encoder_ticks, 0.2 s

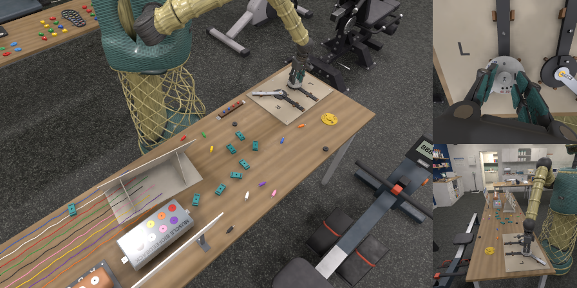R joints 119 -16 10 82 -3 -36 78, 816 34 61, 0 0 -100, -84 -55 0, 40. Torso joints 687. Base. Camera 605 -1424 1232, -11 60 -79, 98 19 0
3397,1869,2165,2978,2012,1641,2935,40,687,0,0,2048

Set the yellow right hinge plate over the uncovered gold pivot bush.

3425,1875,2171,2986,2017,1621,2930,50,687,0,0,2048
